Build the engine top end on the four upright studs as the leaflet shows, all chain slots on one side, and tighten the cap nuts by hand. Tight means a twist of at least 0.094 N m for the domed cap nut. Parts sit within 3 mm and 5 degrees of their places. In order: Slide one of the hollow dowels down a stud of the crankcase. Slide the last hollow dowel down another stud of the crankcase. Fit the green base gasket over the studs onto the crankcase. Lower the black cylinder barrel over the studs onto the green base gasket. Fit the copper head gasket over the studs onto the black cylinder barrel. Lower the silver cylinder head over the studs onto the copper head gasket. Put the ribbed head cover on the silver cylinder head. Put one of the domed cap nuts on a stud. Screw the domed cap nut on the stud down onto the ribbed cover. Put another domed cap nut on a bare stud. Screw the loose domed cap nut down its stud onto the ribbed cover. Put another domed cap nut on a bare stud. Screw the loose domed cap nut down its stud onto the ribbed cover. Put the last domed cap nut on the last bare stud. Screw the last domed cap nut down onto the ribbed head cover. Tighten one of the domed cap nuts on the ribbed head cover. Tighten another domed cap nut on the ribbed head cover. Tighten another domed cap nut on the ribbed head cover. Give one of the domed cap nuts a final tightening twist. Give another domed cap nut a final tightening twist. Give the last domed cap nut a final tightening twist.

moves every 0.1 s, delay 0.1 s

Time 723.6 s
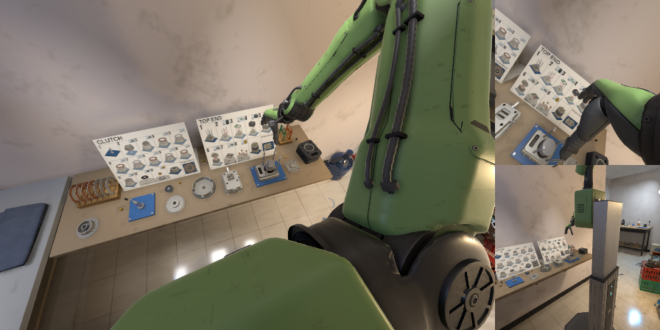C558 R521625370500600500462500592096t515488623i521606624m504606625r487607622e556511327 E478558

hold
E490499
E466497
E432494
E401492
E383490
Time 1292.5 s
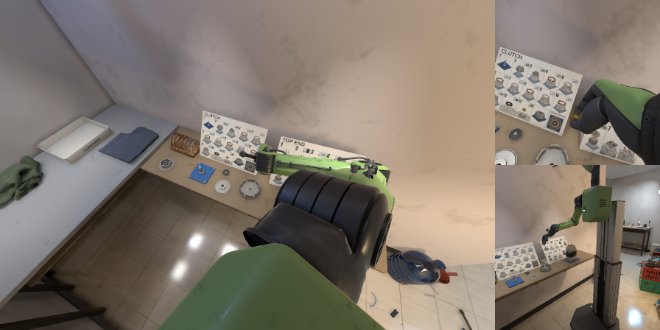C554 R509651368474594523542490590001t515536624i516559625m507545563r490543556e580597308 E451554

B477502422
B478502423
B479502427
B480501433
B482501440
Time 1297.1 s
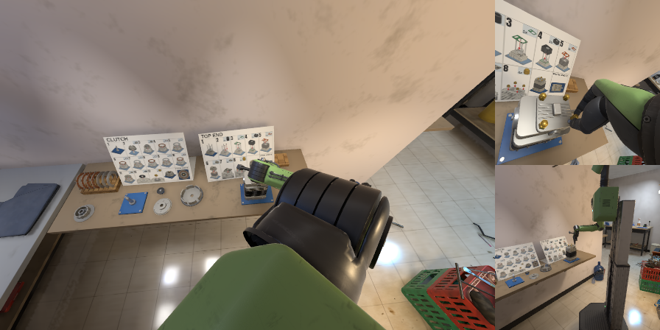C554 R519666352502600499552500586001t515536624i516559625m507545563r490543556e572613296 E451554

R500505499499500500500
R500504499
R500504500500500501500
R500504500
hold
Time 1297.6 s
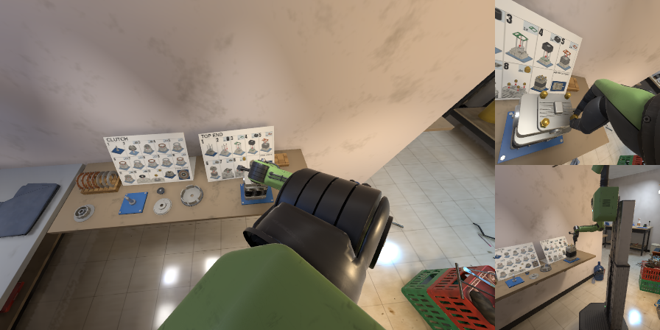C554 R519668352501600498552501586001t516536624i516558625m507545563r490543556e572613296 E451554

hold
hold
R500502500t500507498i501493498
Rt501500500i500499500
Rt500498500i500501500
Rt500497500i500503500
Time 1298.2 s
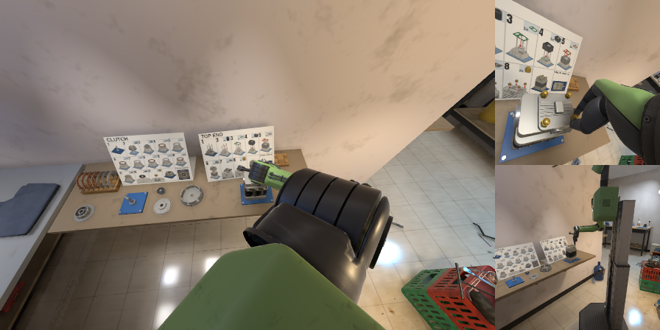C554 R519669352501600498552501586004t516534625i516560625m507545563r490543556e571613296 E451554

Rt500497500i500504500
R500500500t500497500
Rt500496500m500500502r500499502
Rm500499505r500498506
Rm500497506r500497507
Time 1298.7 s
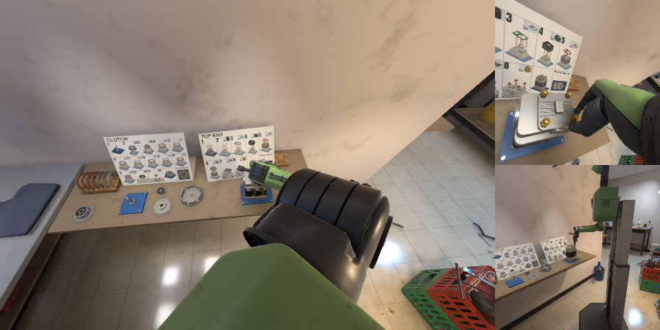C554 R519669352501600498552501586010t516529625i516564625m507544565r490542558e571613295 E451554

Ri499501500m500499506r500498506
R501500499r500499504
R503499499500500499500m499501504r500500503
R505499498m499501503
R505499498t499500500m500500502
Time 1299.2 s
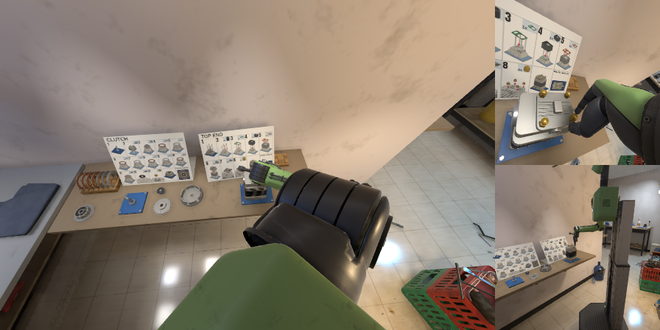C554 R521669351502600498552501586011t516529625i515565625m506543572r490540565e572613295 E451554

R504499498501501500500m500500502
hold
R501500500
hold
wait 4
R502499507501500499500
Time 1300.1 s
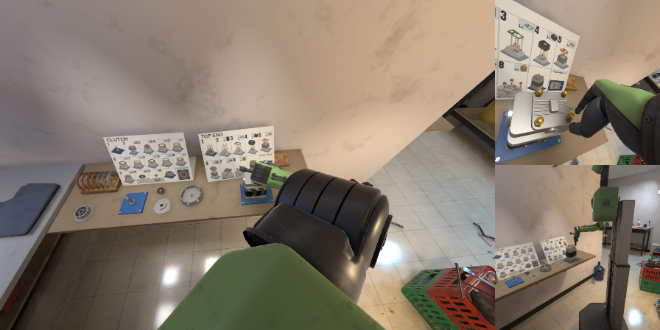C554 R522669351502600499553500585011t515529625i515565625m506543574r490540566e574612295 E451554

R501499514502500499500
R491499515500500500500
R480500510498500502500
R477500499497499503500t507506499
R483500488497499503500t508508499
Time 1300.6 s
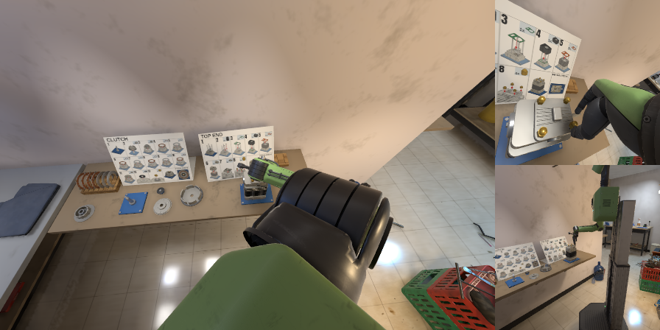C554 R517668356501600498552501585015t512525625i515565625m506543574r490540566e567616297 E451554

R499500480498500502500t502503500
R514499478500501500500t499500500
R522499488502500498500t499499500
R525501499503501497500i500494499
R513500513503501497500i500495499
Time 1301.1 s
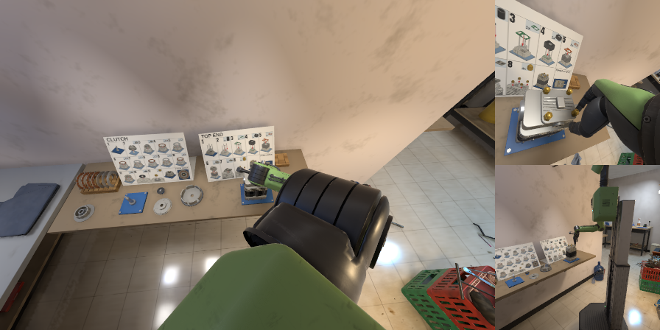C554 R521668348501600498552501585011t515529624i515567626m506543574r490540566e575611294 E451554

R500501521502500498500i500499500
R485501520500500500500
R478500512498500502500
R477499499497500503500t507504500
R484499488497500503500t508507500
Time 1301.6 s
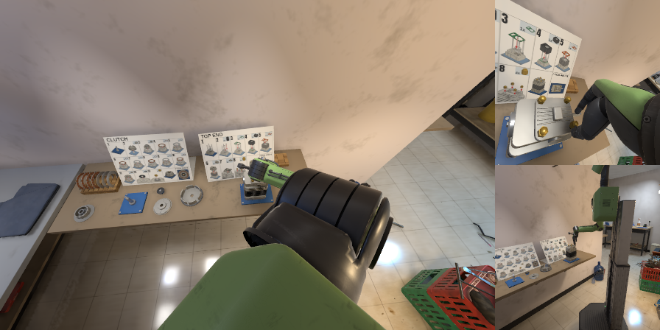C554 R517668356501600498552501585015t512525625i515565626m506543574r490540566e567616297 E451554

R499500480t502502500
R513500479500500500500
R522499488502500498500t499500500
R525501498503501497500i499494499
R514500512503500497500t499500500i500495499
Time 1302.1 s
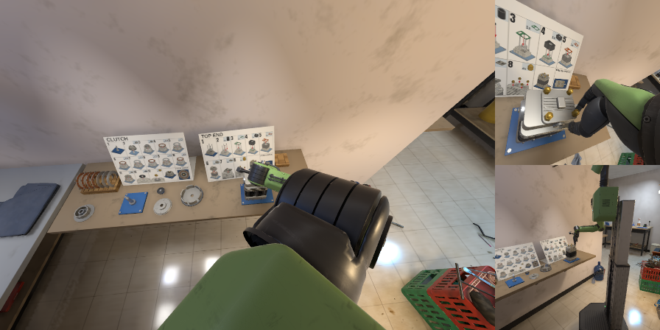C554 R521668348501600498552502585012t516529625i515567626m506543574r490540566e575611294 E451554

R500500522502500498500
R485500521500500500500
R477500512498500502500i500501500
R477499499497500503500t508504500
R484499488497500503500t509507499
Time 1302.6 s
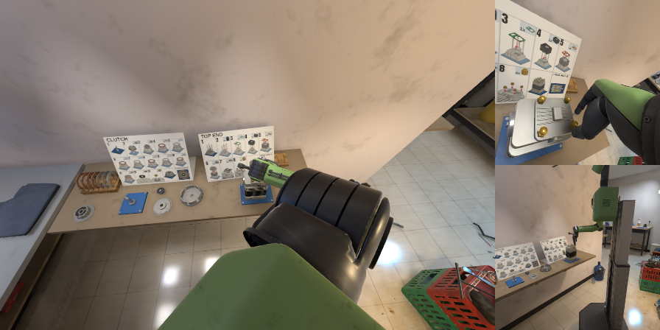C554 R517668356501600498552501585014t512525625i515565625m506543574r490540566e567616297 E451554

R499500480t502502500
R514500478500500500500
R522500488502500498500t499499500
R525502499502501496500i499494499
R513500513503500497500i500494499
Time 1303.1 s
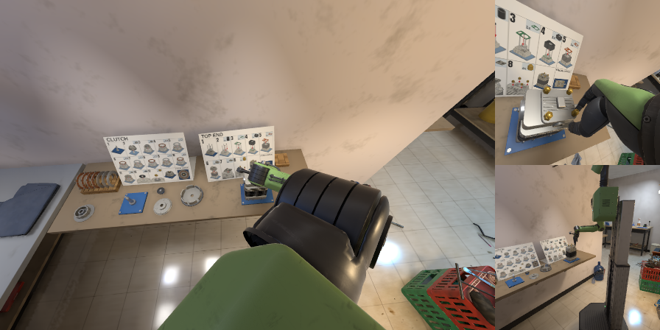C554 R521669348501600498552502585012t516529625i515567626m506543574r490540566e575611294 E451554

R500500521502500498500i500498500
R486500520500500500500
R477500512498500502500
R477499499497500503500t507504500
R484499488497500503500t507508500
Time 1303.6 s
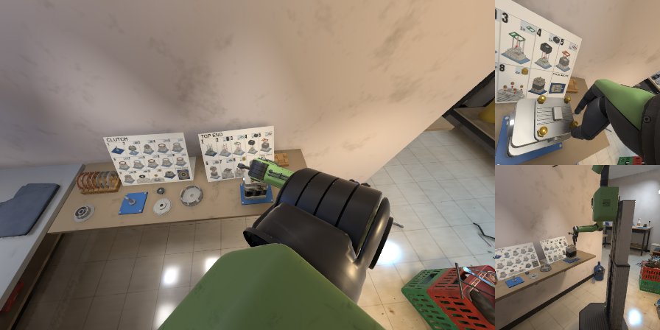C554 R517669356501600498552501585014t513525625i515565626m506543574r490540566e567616297 E451554

R499500480t502503500
R514500479500500500500t499500500
R522500488502500498500t499499500
R525501498503501497500
R514500512503501498500i500495499
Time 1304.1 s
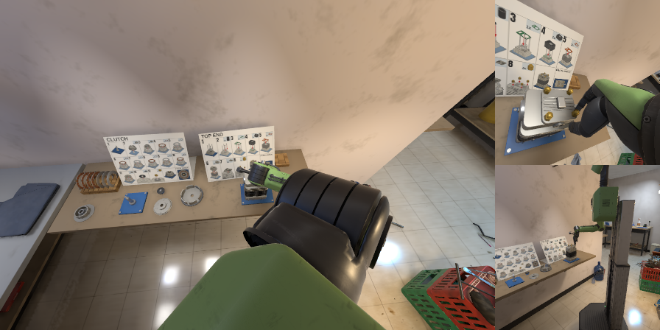C554 R521669348501600497552502585011t515529625i515567626m506543574r490540566e575611294 E451554

R501500521502500498500
R485500521500500500500i500500499
R477500513498500501500
R477499499497500503500t507504500i500501500
R484499487497500503500t508508499
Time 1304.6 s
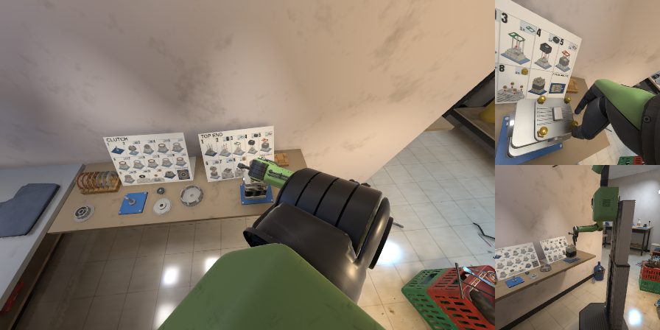C554 R517669356501600498552501585014t512525625i516564625m506543574r490540566e567616297 E451554

R499500480t502503499
R514500479500500500500t500500499
R522500489502500498500t499499500
R525502499503501497500i499494499
R513500512503500498500i499495499
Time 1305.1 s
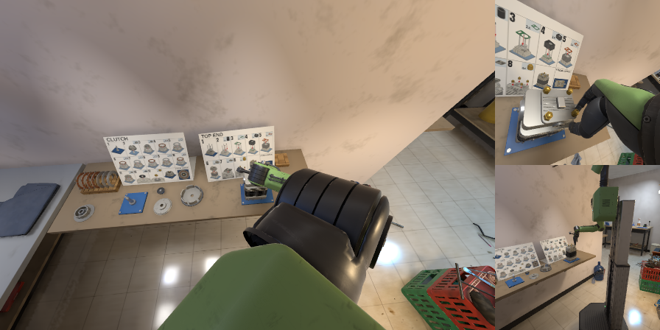C554 R521669348501600498552502585011t515529624i516567626m506543574r490540566e575611294 E451554

R500500521502500498500
R485500520500500500500i499500500
R478500512498500501500
R477499499497500503500t507504500
R484499488497500503500t508507500
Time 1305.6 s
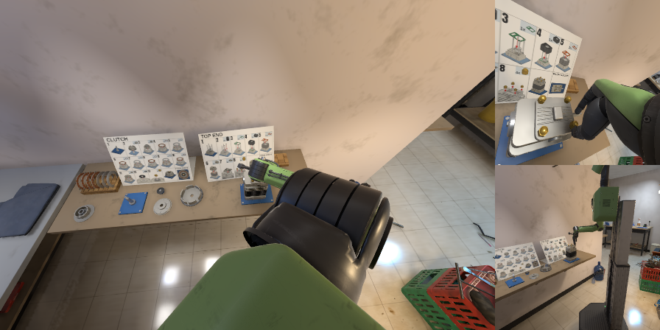C554 R517669356501600498552501585014t512525625i515565625m506543574r490540566e567616297 E451554

R500500480t502502500
R514500479500500500500
R522500488502500498500
R524501498503501497500i500494499
R513500513503500497500t499500500
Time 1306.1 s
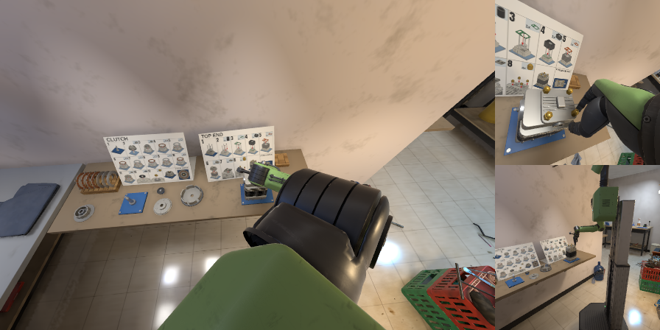C554 R521669348501600498552502585011t516529624i515567626m506543574r490540566e575611294 E451554

R500500522502500498500
R485500520500500500500
R477500512498500502500
R477499499497500503500t507504500
R484499488497500503500t509507499
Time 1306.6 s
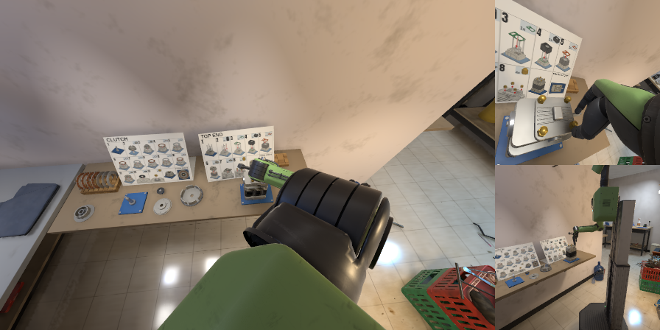C554 R517669356501600498552501585014t511525625i515565625m506543574r490540566e567616297 E451554

R499500480t503502500
R513500479500500500500t501500500
R519500491502500498500t499499500
R519501501502501497500
R510500504i500494499
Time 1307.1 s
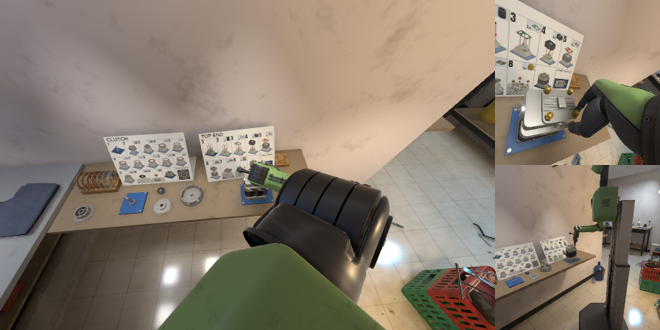C554 R520669349500600497552502585012t516529624i515567626m506543574r490540566e573612294 E451554

R503500502i500499500
hold
hold
hold
R502500508501500499500
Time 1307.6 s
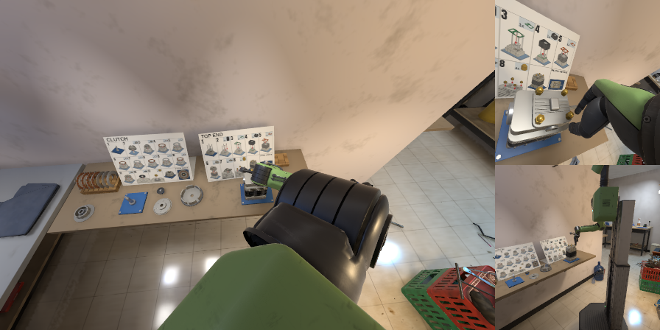C554 R522669350501600498552501585011t515529624i515565626m506543574r490540566e574612295 E451554

R502500517502500498500
R491500517500500500500
R479500511498500502500
R477499499497500503500t506505500
R484500488497500503500t507508500
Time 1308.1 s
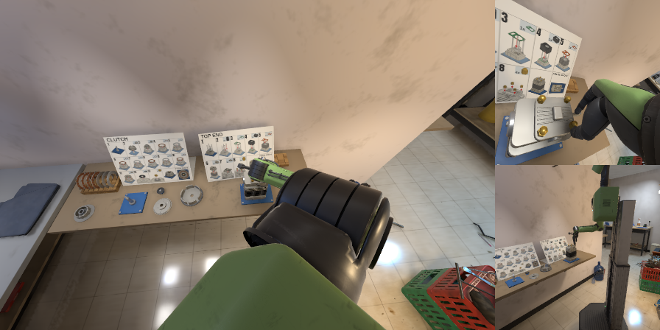C554 R517669356501600498552501585014t513525625i515565626m506543574r490540566e567616297 E451554

R499500479t502503500
R514499478t500501500
R522499488502500498500t499499500
R525502499503501497500
R513500513503500498500i500495499
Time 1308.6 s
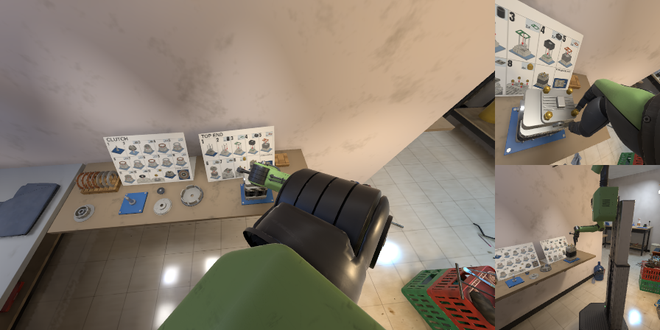C554 R521669348501600497552502585011t516529625i515567626m506543574r490540566e575611294 E451554

R500500521502500498500i500499500
R485500520500500500500
R478500512498500501500
R478499499497500503500
R484499488497500503500t508507499
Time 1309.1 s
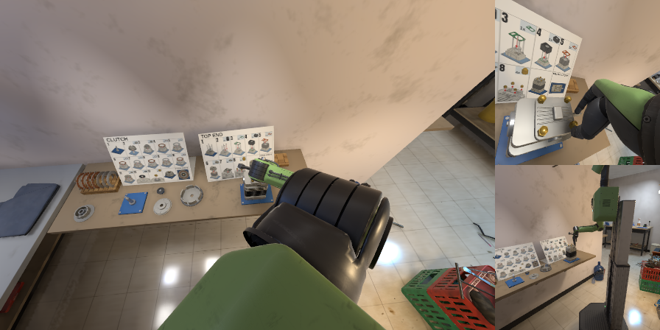C554 R517669356501600498552501585015t512525625i515565626m506543574r490540566e567616297 E451554

R499500480t502503499
R513500479500500500500t500501500
R522500488502500498500
R525501498503501497500t499499500i499494498
R513500513503500497500i500495499
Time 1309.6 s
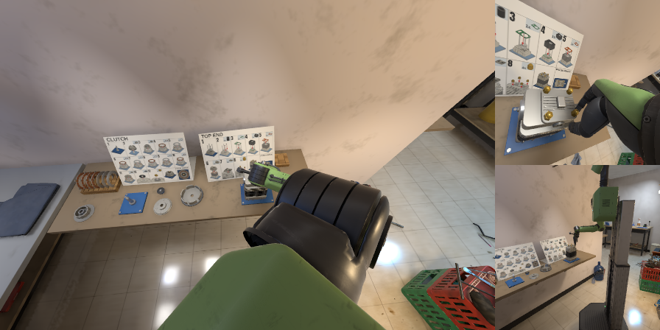C554 R521669348501600498552502585011t515529624i515567626m506543574r490540566e575611294 E451554

R500500522502500498500i500499500
R485500521500500500500
R477500512498500502500
R477499499497500503500t507504500
R485499487497500503500t509508500
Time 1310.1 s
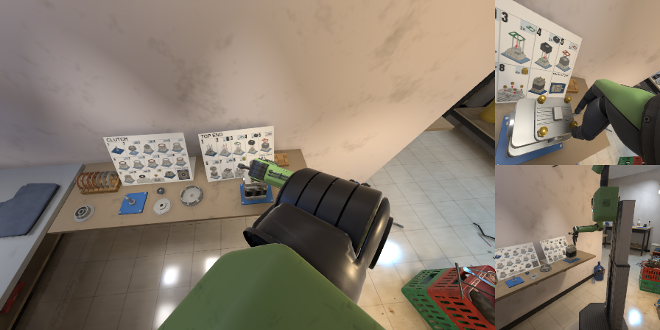C554 R517669356501600498552501585015t512525625i515565626m506543574r490540566e567616297 E451554

R500500479t502503500
R513500479500500500500
R521500489502500498500t499499500
R525501498503501497500t499499500i499494498
R514500512503501497500i499495499
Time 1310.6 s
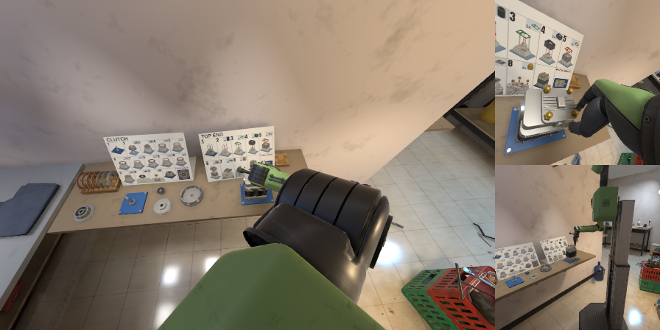C554 R521669348500600497552502585011t516529624i515567626m506543574r490540566e575611294 E451554

R500500522502500498500i500499500
R485500521500500500500
R477500512498500502500
R477499499497500503500t507504500
R484499487497500503500t509507500
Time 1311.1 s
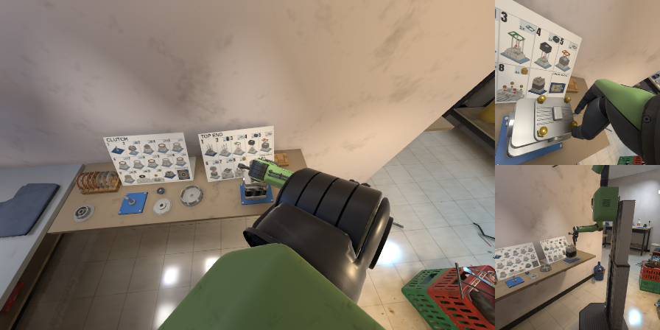C554 R517669356501600498552501585015t512525625i515565626m506543574r490540566e567616297 E451554

R499500479t502503500
R514500479500500500500t500501500
R522500489502500498500t499499500
R525502498502501497500
R514500512503500497500i499495499
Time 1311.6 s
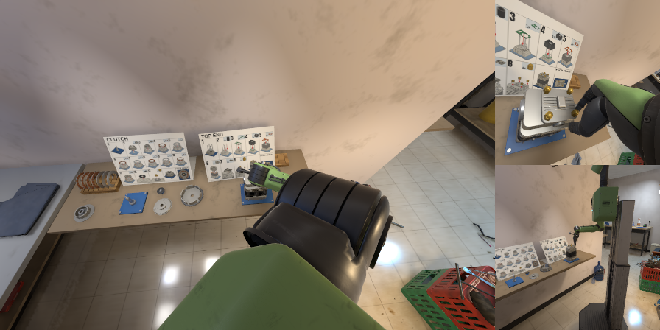C554 R521669348500600497552502585011t516529625i515567626m506543574r490540566e575611294 E451554

R501500522502500498500
R485500521500500500500i500500499
R477500512498500502500
R477499499497500503500t507504500i500501500
R485499487497500503500t508508499
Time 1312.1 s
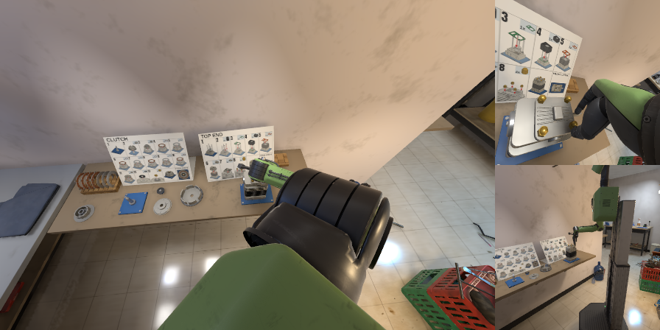C554 R517669356501600498552501585014t512525625i515564625m506543574r490540566e567616297 E451554

R499500479t502503499
R513500479500500500500t500501500
R522500489502500498500t499499500
R525501499503501497500t499499500i499494499
R514500512503500497500i500495499
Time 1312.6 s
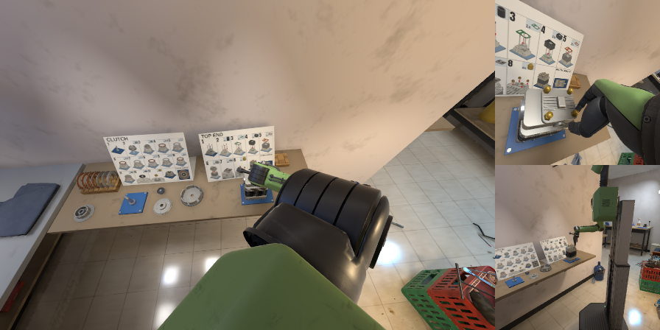C554 R521669348500600497552502585011t516529624i515567626m506543574r490540566e575611294 E451554

R500500521502500498500i500498500
R485500520500500500500
R477500512498500502500
R477499499497500503500
R484499488497500503500t509508500
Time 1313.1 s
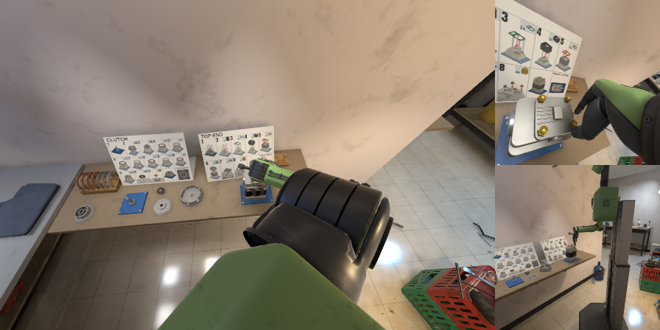C554 R517669356501600498552501585014t512525625i515565626m506543574r490540566e567616297 E451554

R499500480t502503500
R513500479500500500500t500501500
R522500488502500498500t499499500
R527502498503501496500
R515501511
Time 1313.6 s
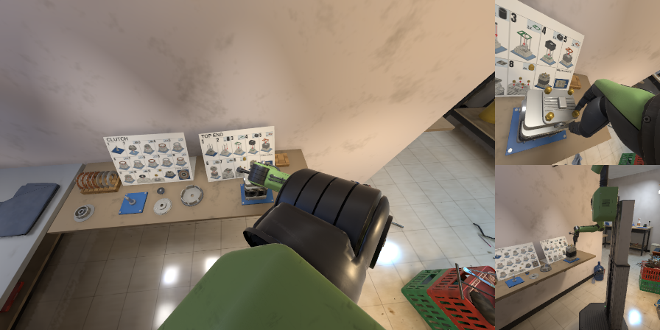C554 R521669348501600497552502585011t515529624i515567626m506543574r490540566e575611294 E451554

R501500521502500498500
R485500521500500500500
R477500513498500501500
R476499499497500503500
R482498488497500503500t512507500
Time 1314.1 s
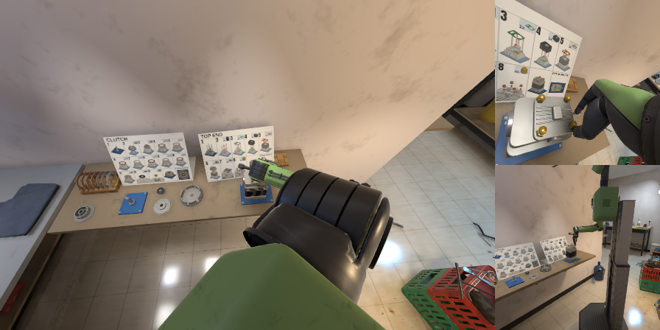C554 R518669355501600498552501585017t510524625i515566626m506543574r490540566e567616297 E451554

R495500480t504504500
R510501480t500501500
R518501491502500499500
R521501499502501497500
R514501502i499494499
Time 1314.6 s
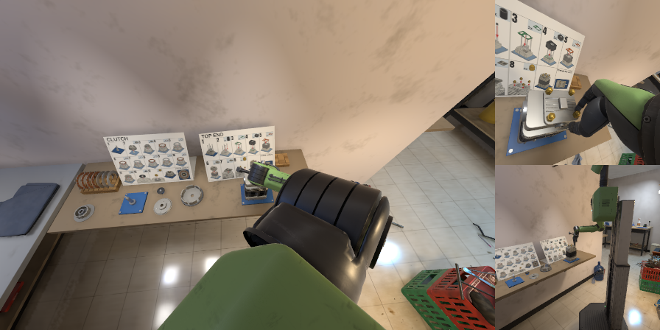C554 R520669349500600497552502585011t515529625i515567626m506543574r490540566e574612294 E451554

Ri500498499
Ri500500499
R499500501500500500500i500501500
R500499500
hold
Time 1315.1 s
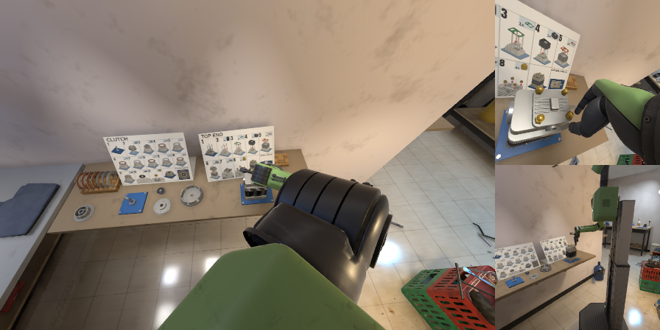C554 R522669350501600498552501585010t515529625i515565625m506543574r490540566e574612295 E451554

hold
hold
hold
hold
hold
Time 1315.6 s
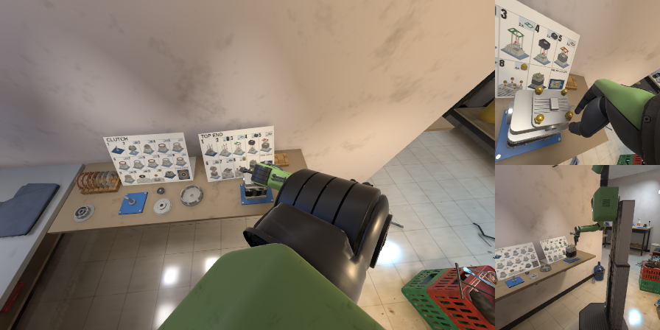C554 R522669350501600498552501585010t515529625i515565625m506543574r490540566e574612295 E451554

hold
hold
R501500509501500499500
R501501517502500499500
R491501517500500500500
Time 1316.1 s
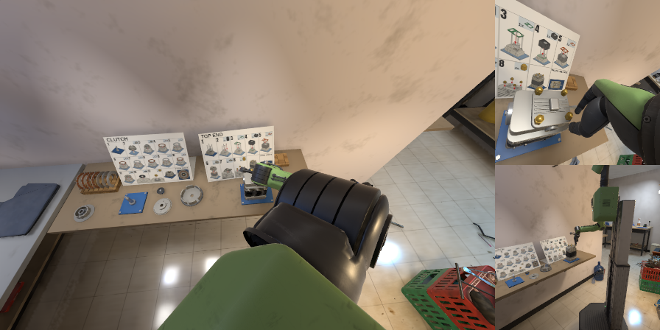C554 R522669353502600499552499585011t515529625i515565625m506543574r490540566e573611297 E451554

R480500511498500502500
R478499500497500503500t506507499
R484500488497500503500t506508499
R499500479t502502500
R514500478500500500500t500499500
